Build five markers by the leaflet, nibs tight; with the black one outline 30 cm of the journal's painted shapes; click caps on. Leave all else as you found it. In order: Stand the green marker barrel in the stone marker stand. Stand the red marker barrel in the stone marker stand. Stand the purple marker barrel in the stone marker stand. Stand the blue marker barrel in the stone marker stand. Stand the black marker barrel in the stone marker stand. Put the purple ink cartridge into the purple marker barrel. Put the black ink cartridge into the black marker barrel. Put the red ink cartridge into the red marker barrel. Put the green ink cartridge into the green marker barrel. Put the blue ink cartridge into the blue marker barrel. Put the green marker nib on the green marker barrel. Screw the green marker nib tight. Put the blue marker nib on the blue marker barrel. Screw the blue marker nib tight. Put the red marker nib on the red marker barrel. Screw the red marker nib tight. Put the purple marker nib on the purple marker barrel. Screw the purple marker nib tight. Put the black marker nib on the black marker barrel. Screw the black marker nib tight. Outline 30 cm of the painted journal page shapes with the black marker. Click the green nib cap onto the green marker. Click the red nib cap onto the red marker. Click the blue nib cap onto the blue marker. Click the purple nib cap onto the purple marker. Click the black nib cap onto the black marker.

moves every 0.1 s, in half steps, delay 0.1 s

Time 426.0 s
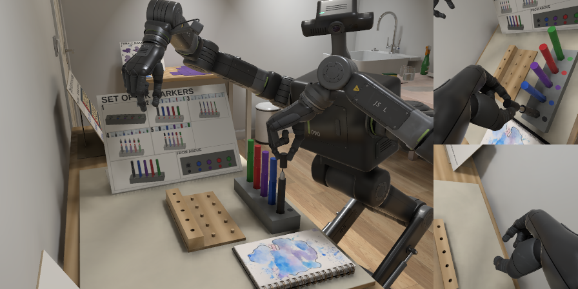C520 R459556469500600500454500411017t515525624i515569626m506544574r490540566l479539560e487539560 L537584456500600500596500472003t515467624i516441625m506455563r490458556l478458551e615572407

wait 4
L499500502502500501500
L500500500503500504500
L501502498504500505500
L500506500
L499508502
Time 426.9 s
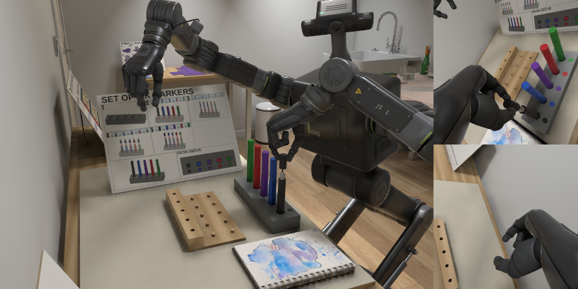C520 R459556469500600500454500411017t515525624i515569626m506544574r490540566l479539560e487539560 L537584456498600502596502472003t515467624i516441625m506455563r490458556l478458551e616573407

L501510503
L501510503
L501510503
L501508503
L502508501
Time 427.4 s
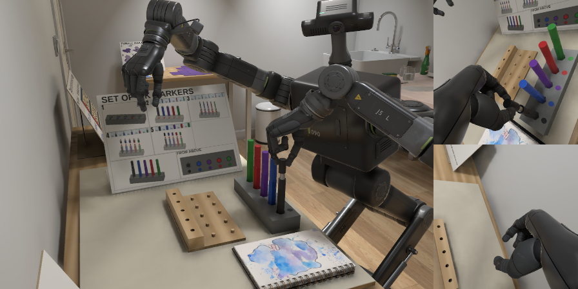C520 R459556469500600500454500411017t515525624i515569626m506544574r490540566l479539560e487539560 L537587456498600502596502471003t515467624i516441625m506455563r490458556l478458551e617575407

L502510501
L501510503
L501510503
L501508503
L502508501
